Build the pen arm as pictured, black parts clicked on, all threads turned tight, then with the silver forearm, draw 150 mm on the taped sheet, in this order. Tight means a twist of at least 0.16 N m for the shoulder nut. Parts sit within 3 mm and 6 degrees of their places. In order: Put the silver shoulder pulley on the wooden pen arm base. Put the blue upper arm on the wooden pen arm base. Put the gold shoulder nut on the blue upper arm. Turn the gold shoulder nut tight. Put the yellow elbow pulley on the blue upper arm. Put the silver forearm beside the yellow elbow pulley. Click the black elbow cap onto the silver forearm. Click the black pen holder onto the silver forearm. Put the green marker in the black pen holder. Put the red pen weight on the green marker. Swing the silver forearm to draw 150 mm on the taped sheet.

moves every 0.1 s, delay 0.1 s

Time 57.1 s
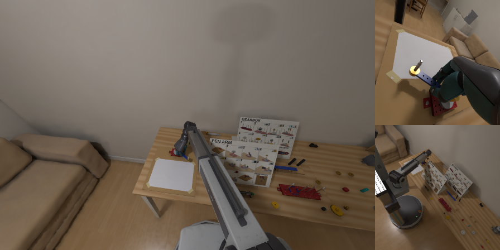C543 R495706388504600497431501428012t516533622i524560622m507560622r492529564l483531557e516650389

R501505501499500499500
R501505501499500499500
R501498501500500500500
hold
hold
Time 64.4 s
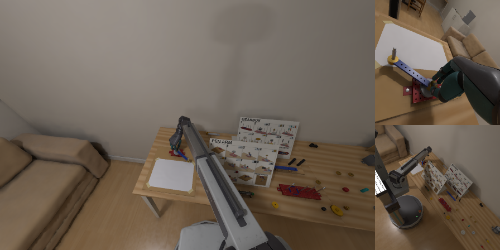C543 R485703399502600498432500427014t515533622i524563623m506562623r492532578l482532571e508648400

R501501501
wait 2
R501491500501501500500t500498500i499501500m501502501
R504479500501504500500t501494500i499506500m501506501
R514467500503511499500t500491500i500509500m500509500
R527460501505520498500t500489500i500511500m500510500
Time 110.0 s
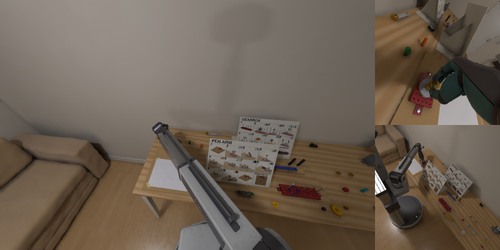C543 R485701399500600500597500478022t516528622i524566623m506565623r492528565l483531557e470647380

R501500500500452500500t499496500l500500508
R501500500501445500500t500498500i500503499m500503500r500502509l500500506
R501500500501444500500l500501509
R501499500501443500500r499501505l500501505
R501499500501443501500r499501503l499502504
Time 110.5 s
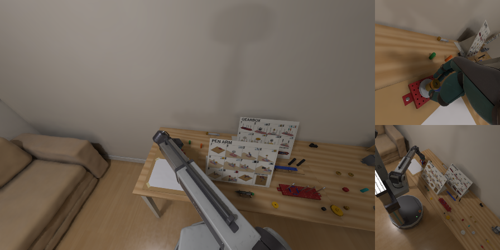C543 R485702399500600499579500561032t515524622i524571622m506571623r492530574l482531565e481646358

R501499500501443501500r499501503l500501502
R502500500501444501500r500501503l500501502
R502500501501446501500
R502499501501449501500l500500502
R502498501500450501500l500500502
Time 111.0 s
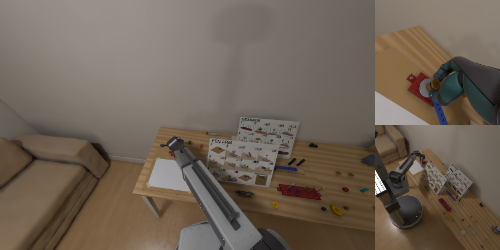C543 R485702399501600499492501600032t515524622i524571622m506571623r491531578l482533568e503646351

R502499501500451501500l500500502
R501499502500450502500
R501499502500447502500
R501499502499444502500
R501499501499443502500
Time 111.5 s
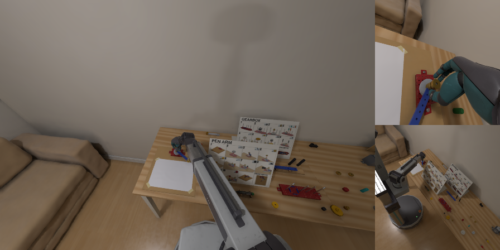C543 R485702399502600501416501555032t515524622i524571622m506571623r491531578l482532570e518646367

R501499501499443501500
R501499501499443501500
R501499501498443501500
R501499501498443500500
R501499501498452500500
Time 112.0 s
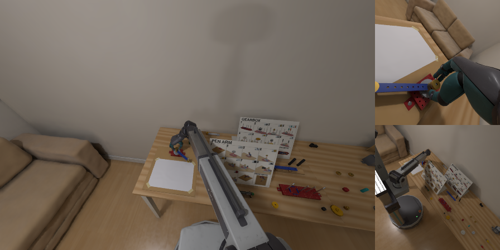C543 R485702399500600501410501457032t515524622i524571622m506571623r491531578l482532570e513646393

R501499501498473500500
R501499501499491500500
hold
hold
hold
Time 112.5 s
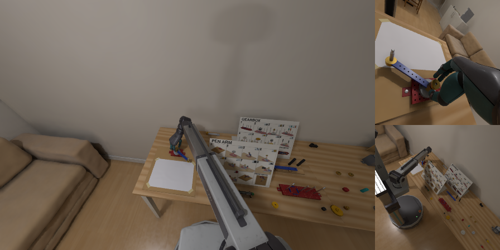C543 R485701399500600500429500429032t515524622i524571622m506571623r491531578l482532570e509647398

R500500501t500502500i500501500m500498500
Rt500505500i500498500m500495500
hold
Rt499504500m500495500
Rt499504500i500498501m500495500
Rt500499500m500495500
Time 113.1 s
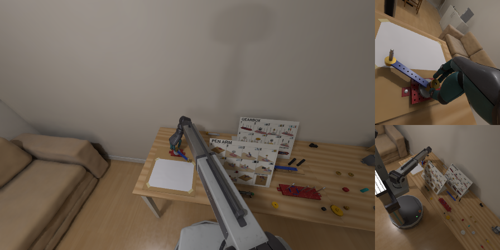C543 R484702399500600500429500430024t515528622i524569623m506565623r491531578l482532570e509647398

Ri500496500m500499500
Ri500494499
Ri500492499
Ri500495500
Rt500508498i499498499m500495498r500500499
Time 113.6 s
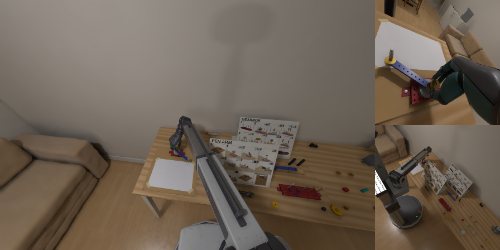C543 R484702399500600500429500430022t515527622i524564623m506564623r491531578l482532570e509647398

Rt502520493i498492497m500489495r500499496l501499497
Rt503531487i497485496m499484493l501499496
Rt503528488i498485495r500499496l502499496
Rt502521492i498488497m500489496r500499496l502500496
Rr500499496l502500496
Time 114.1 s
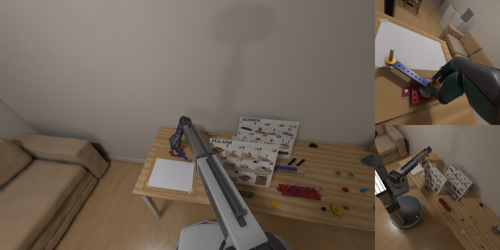C543 R484702399500600500429500430017t516530621i524563623m505561622r492530575l483531566e509647398

Rr500499496l501499496
Rm500489495r500499496l500499496
Rt501521492r500499496l500499496
R501499500500502500500
R501499500500513500500r500499496l500500498
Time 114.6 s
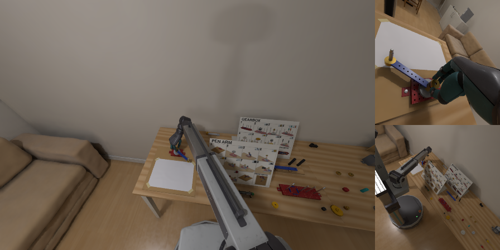C543 R484702399500600500428500430017t516530621i524563623m506562623r492529569l484530559e509647398

R501499500500527500500
R501500500500541500500r500500496l500501499
R501500500500549500500t503523491m500488495
R501499500500549501500t503526489i498486496m499487494r500500497
R501499500501544501500t504529487i498485495m499485493r500500497
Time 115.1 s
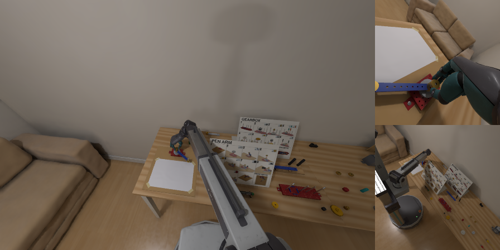C543 R484702399501600499400500492017t514530621i524562623m506562623r492528565l483531557e518646382

R501499500501535501500t505530486i498484495m499484492
R501499501501527500500i497485495r500501498
R501499501501522500500
R501499500501521500500
R501499500500521500500t505528488i498487496m500486494l501500500
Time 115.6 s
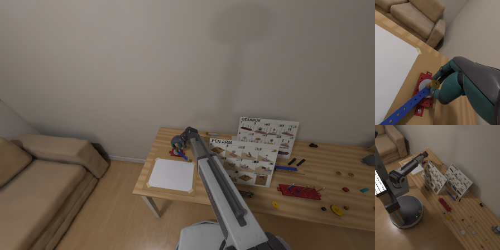C543 R485702399500600500409500542017t514530621i524562623m506561622r492529564l483531557e519646368

R501499500500521500500t504521492i498490497m500489496
R501500500500521500500t505524489i498488496m500487494
R500500500500521500500t505527488i497486496m499485493
R500499500500521500500t506530486i497484495m499483492l500500501
R500499500501521500500
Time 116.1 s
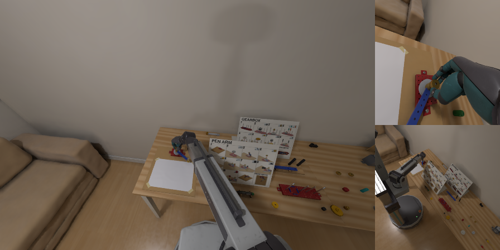C543 R485702399500600499431500573017t514530621i524562623m506562623r492529564l483531556e515646359

R501500500501521500500
R501499500500521500500m500484492
R501499500500521499500
R501499501500521499500
R500500500500521500500
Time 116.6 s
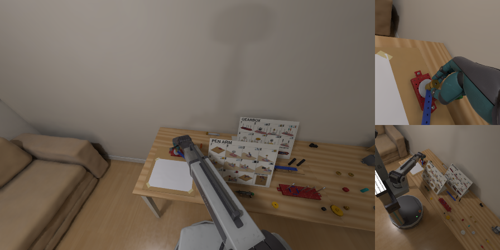C543 R485701399500600500463500593017t512530621i524562622m508562623r492529564l483531557e509646353

R501500500500521500500t510530486m497482491
R501499500500522499500
R501499500500522499500
R501500500500522500500t513530486i497486495
R502500500500521500500
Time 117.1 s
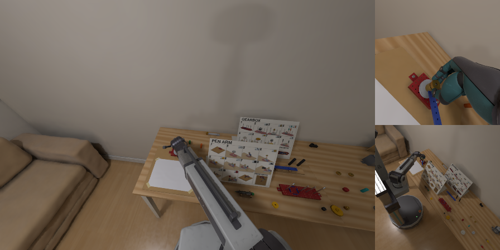C543 R485702399500600501500499600016t510531621i524562622m506562623r492529564l483531557e500646350

R501499500499516500500
R499499501499511500500t513529486i497483495m500486493
R499499501500508500500
R499499500500507500500t514530485
R498500500500507500500
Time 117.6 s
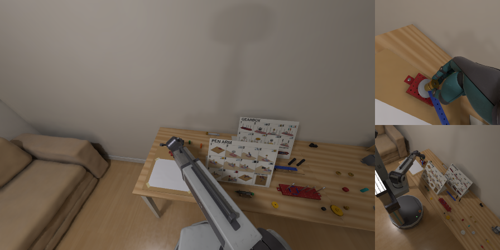C543 R485701399500600500520500598015t510532621i524563623m507561622r492529564l483531557e495646350

R498499500500507500500t516530485i497483494m498484492
R498499500499507500500
R501500501500499500500
Rt518529485i496482494m499486493
Rt517530485i495482494m500489495
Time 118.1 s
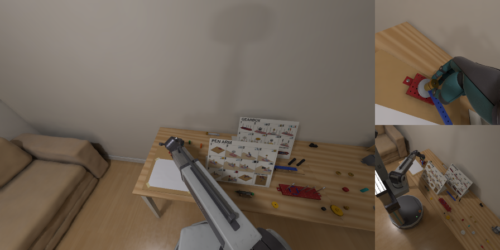C543 R485702399500600501524499597013t511532621i526563623m505557621r492529564l483531557e495646350

Rt516530485m500492496
hold
R500500501
R500500501i498479493m500494497
hold
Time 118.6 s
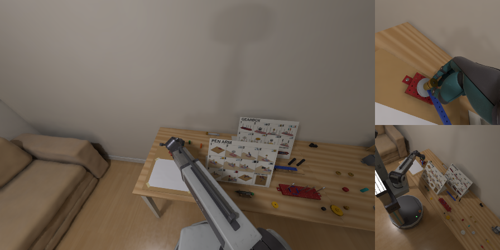C543 R486702399500600501524499597011t514533621i524564623m505553619r492529564l483531557e495646350

Ri497478492m500499500
Rt513529485m500502502
hold
Rt507516494i498488497m500501500
Rt500499500i501500500m500499499r500500501
Rr500500501
Ri501500500m500500499r500500499
Rt502500500i500501500m500501500r500500499
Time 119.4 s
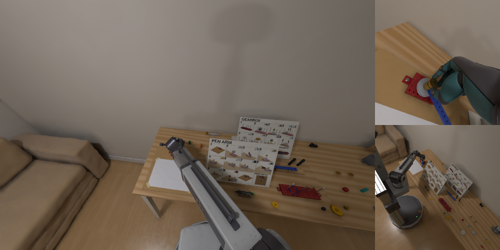C543 R486702399500600501524499597014t513530621i526566623m505552618r492529565l483531557e495646350

Rt502500500m500502500
Rt502496500i500505500m500507501r500500501
Rt502492500i499508500m501517503r500500503l499501504
Rt502491500m501521503r499501509l500500508
Rt501495501i499503500m502519503l500500510
Rt500499501i499500500m501506502r499501506l500500506
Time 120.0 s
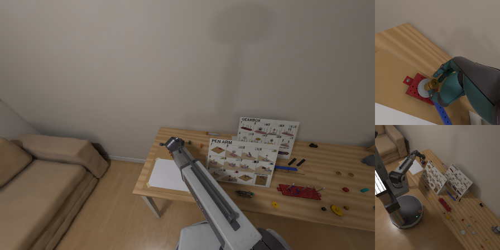C543 R486702399500600501524499597037t516521621i524574623m506573622r492529572l482531564e495646350

Rt499502501i499498500m500499501r500502504l499501504
R500498501t499502500r500501503l500501502
R499493501r500501503l500501502
R499490501l500501504
R500490500
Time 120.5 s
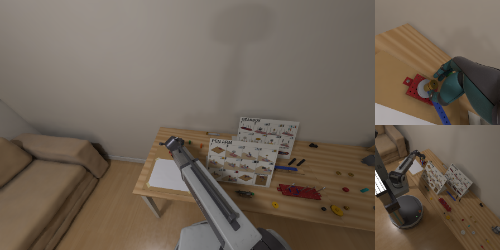C543 R485699399500600501524499597034t515523622i523572623m506572623r492531577l482532569e495644350

R501493500l500500502
hold
hold
hold
R501505501t500501500i500499500
R501509502t501506499i500496500m500497500r500500498l501500499
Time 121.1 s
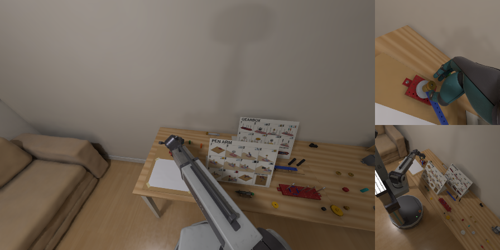C543 R485698399500600501524499597034t515523622i523572623m506572623r492531578l482532570e495643350

R501510502499500500500t500501500i500499500m500499500r499500500l500500501
R501509501m500499500
Rl500500501
R501502501
Rr501500499
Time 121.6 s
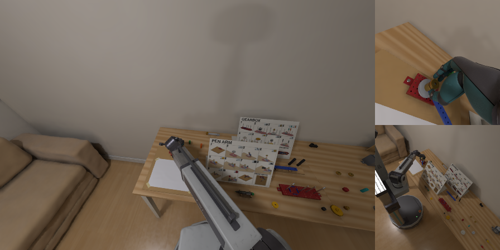C543 R485702400500600500524500597031t515524622i523571623m506571623r491531578l481532571e495646351

Rt500503500i500496500m500497500
Rt500505500i500494500m500495500
Rt500505500
Rt500499500i500494500m500495500
Rt500499500i500494499m500495500
Rm500495500
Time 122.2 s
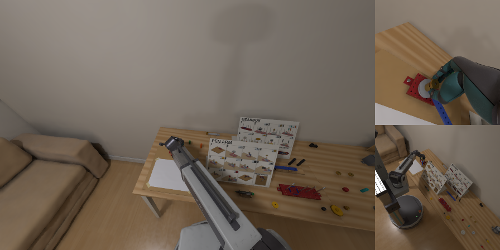C543 R485702400500600500524500597023t515526622i524564623m506565623r492531578l482532571e495646351

Ri499500500m500495500
Ri500501500m500495500
Rt500502500m500499500
Rt501514496i499494499m500494497r500499498l501500499
Rt503526490i498487497m499488494r500499496l502499496
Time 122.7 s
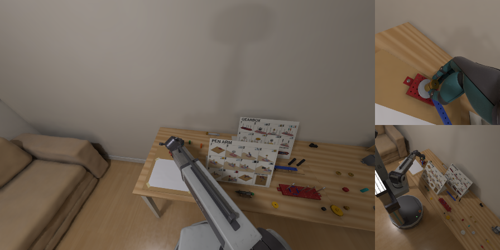C543 R485702400500600500524500597020t515527622i524564623m506561623r492531578l482532570e495646351

Rt504534485i497482495m499483491
Rt503525490i498487496m499488494r500499496l502499496
Rt503522492i498488497m500489495r500499496l502499496
Rr500499496l501499496
Rr500499496l501499496
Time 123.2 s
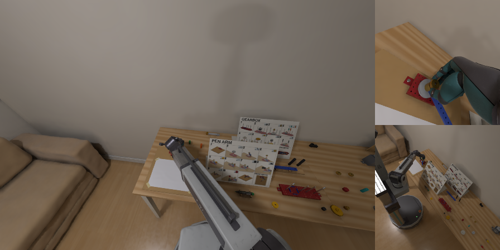C543 R485702400500600500524500597017t515529622i523562623m506559622r492530572l484530564e495646351

Rr500499496l501500497
R501500500500503501500r500499496l501500497
R501500500500507501500r500499496
R500499500500512500500
R500499500500516500500t503526489i498487496m500488494r500500496l500501499
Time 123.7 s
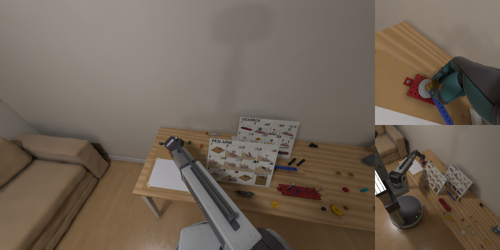C543 R485702400500600500533500594017t514529622i523562623m506559622r492528568l484530559e493646351

R500500500500518500500t504529487i498485495m500487493l500501499
R500499501500519500500t506531485i498483494m499485492l500501499
R500499501499519500500t508531486i497484495r499500497l500501499
R500499501499519500500
R500499501500519500500t511530486
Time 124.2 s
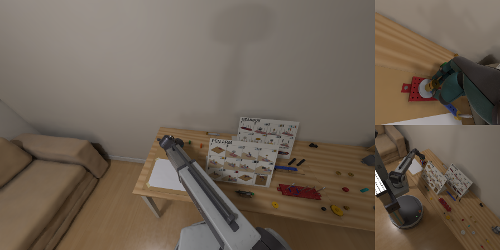C543 R485702399500600500562500579015t509531621i523562623m505559622r492529565l483531556e485646355

R500499501500519500500
R500499501500519500500t514530486i498483494m501486493
R499499501500519500500m501488494
R498499502500519500500i497482494m500490495
R498499503499519500500
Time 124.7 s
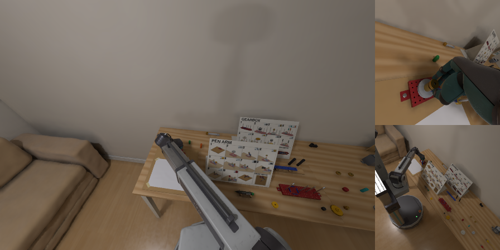C543 R486702399500600501584500554011t508532620i524561622m506556621r492529564l483531556e478647361

R498499503499515500500t516528486i496482494
R498499503500508500500
R498499504500503501500t519527487i498480493m501492496
hold
hold
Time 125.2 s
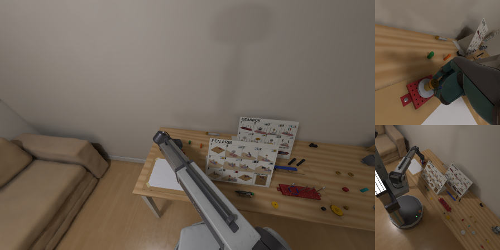C543 R485702399500600500591500541009t507534620i524562623m505555620r492529564l483531556e476647364

R501500501500500500500t520527486i496479492
hold
hold
Rt518527486i496478492m500500501
hold
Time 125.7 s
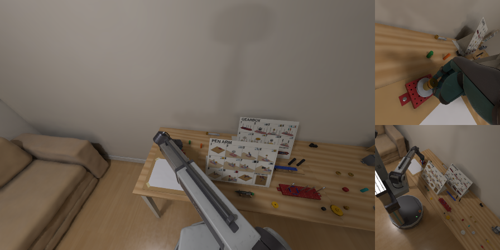C543 R486702398501600500591500541007t511534620i522562623m505550618r492529564l483531556e476647364

Rt513520492i499484495m500501501
R499500505t504506498i503494499m500500499r500500499
Rt500499500i504500500r500500499
Ri501501500m500500499r499500500
Rt501500500i501501500m500501500r499500500
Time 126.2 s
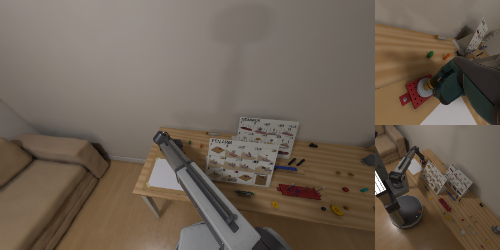C543 R486702399500600500591500541010t508532620i522564623m505551618r492529564l483531556e476647364

Rt502500500i501501500m500501500r500500499
Rt503497500i501503500m500504500r501500500
Rt505493500i501508500m501514502r500500503l500499504
Rt507490501i500509500m501521503l500500505
Rt507491501i500506500m501522503r499502509l500500509
Rt503496501i500502500m501511502l500500505
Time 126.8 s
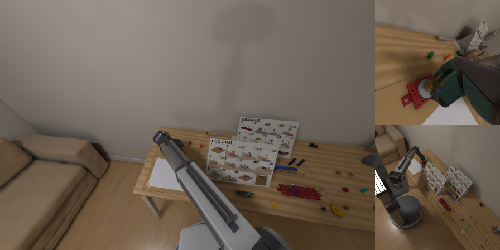C543 R486702399500600500591500541035t515522621i523573623m506571621r492529569l482531561e476647364

Rt500500501i500499500m500501501r500501505l500500506
Rt499502501i500498500r500501503l500500505
Rr500501503
Rr500501503l500501502
Rl500501502
hold
